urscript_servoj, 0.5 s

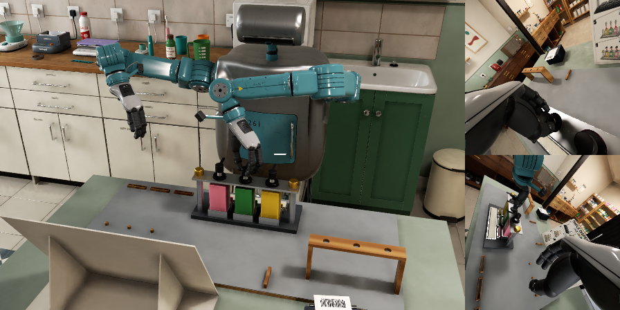R joints 145 77 -112 108 115 -71 -13, 463 -328 253, -1 1 -100, 72 70 0, 32, tips 15 23 124, 24 70 125, 6 70 125. L joints 122 -4 -100 85 90 -111 142, 487 0 183, 2 -1 -100, -51 -86 0, 21, tips 16 -28 124, 23 -63 126, 6 -65 125. Torso joints 243. Base. Camera 1622 247 834, -86 -21 -46, -24 97 0
servoj([2.5321, 1.3403, -1.9634, 1.8851, 1.9993, -1.2383, -0.2206]) # right
rq_move(170) # right
set_thumb([0.015, 0.023, 0.124]) # right
set_index([0.024, 0.070, 0.125]) # right
set_middle([0.006, 0.070, 0.125]) # right
servoj([2.1363, -0.0616, -1.7422, 1.4817, 1.5689, -1.9317, 2.4760]) # left
rq_move(198) # left
set_thumb([0.016, -0.028, 0.124]) # left
set_index([0.023, -0.063, 0.126]) # left
set_middle([0.006, -0.065, 0.125]) # left
set_torso([0.243])
set_base([0.000, 0.000, 0.0000])

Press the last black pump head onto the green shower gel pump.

servoj([2.5323, 1.3393, -1.9635, 1.8864, 1.9986, -1.2375, -0.2186]) # right
rq_move(169) # right
servoj([2.2714, 0.0616, -1.7461, 1.6131, 1.6126, -1.8712, 2.3303]) # left
rq_move(172) # left
set_thumb([0.016, -0.024, 0.124]) # left
set_index([0.023, -0.070, 0.126]) # left
set_middle([0.007, -0.070, 0.125]) # left
